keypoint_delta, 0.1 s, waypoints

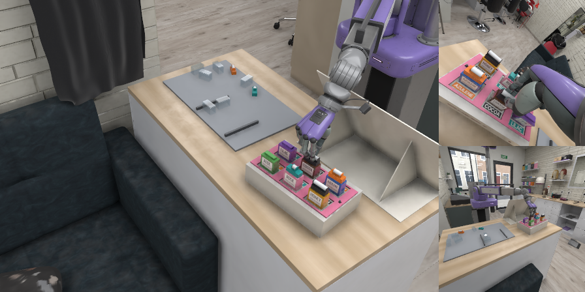R 266 849 947, 0 100 1, -72 0 -69, 6, tips 15 37 121, 24 58 122, 7 58 122, -7 29 64, -17 31 57. Base. Camera 1869, 1 65 76, 100 -1 0

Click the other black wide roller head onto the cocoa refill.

R500491499496499496505499505t504527487i498488496m498485492r500500500l500500501 B500500500
